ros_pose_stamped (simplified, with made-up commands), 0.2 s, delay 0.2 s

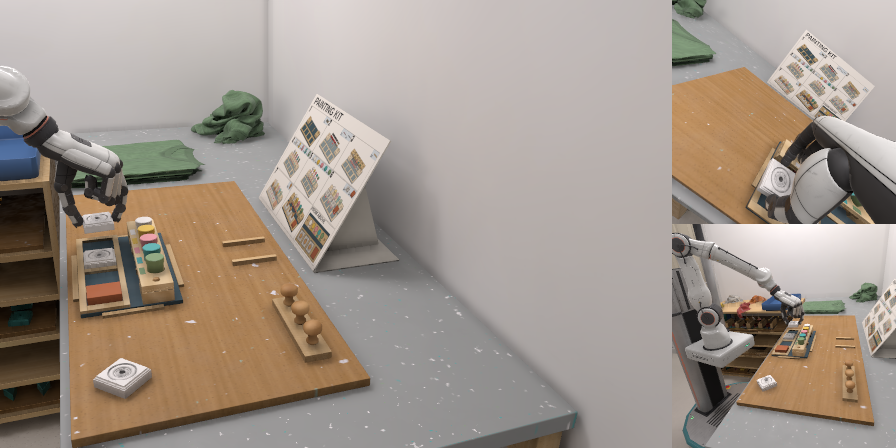R 444 249 885, 0 1 -100, 96 28 0, 32, tips 22 29 177, 21 102 178, 9 64 90, -14 60 80, -31 59 72. Base. Camera 733 -1030 1416, 14 91 -40, 99 -14 4
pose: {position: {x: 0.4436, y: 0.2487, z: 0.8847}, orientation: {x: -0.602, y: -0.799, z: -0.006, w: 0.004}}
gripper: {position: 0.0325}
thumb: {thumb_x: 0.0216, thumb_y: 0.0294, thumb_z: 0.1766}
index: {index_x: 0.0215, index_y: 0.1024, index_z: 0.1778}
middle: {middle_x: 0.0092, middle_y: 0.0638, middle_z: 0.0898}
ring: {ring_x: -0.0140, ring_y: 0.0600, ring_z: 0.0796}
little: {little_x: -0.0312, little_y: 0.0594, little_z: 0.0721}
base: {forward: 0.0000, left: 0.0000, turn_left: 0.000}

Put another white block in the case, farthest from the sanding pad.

pose: {position: {x: 0.4442, y: 0.2259, z: 0.8612}, orientation: {x: -0.620, y: -0.785, z: 0.000, w: 0.000}}
gripper: {position: 0.0174}
thumb: {thumb_x: 0.0222, thumb_y: 0.0407, thumb_z: 0.1749}
index: {index_x: 0.0226, index_y: 0.0923, index_z: 0.1760}
middle: {middle_x: 0.0092, middle_y: 0.0639, middle_z: 0.0898}
ring: {ring_x: -0.0142, ring_y: 0.0603, ring_z: 0.0794}
little: {little_x: -0.0303, little_y: 0.0587, little_z: 0.0727}
base: {forward: -0.0001, left: -0.0001, turn_left: 0.000}
